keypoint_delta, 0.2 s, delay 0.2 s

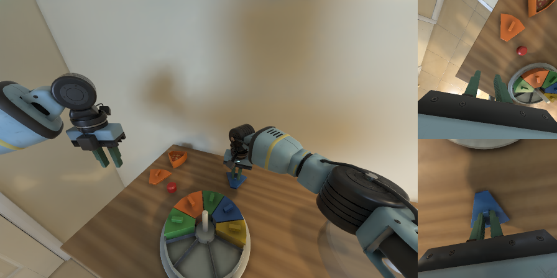R 118 458 430, 0 100 1, -95 0 32, 12. L -291 280 317, 0 100 0, 100 0 -1, 31. Base. Camera 479, 0 53 85, 100 0 0

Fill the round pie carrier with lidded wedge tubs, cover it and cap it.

R502495498488500504512500496 L500500501 B500500500
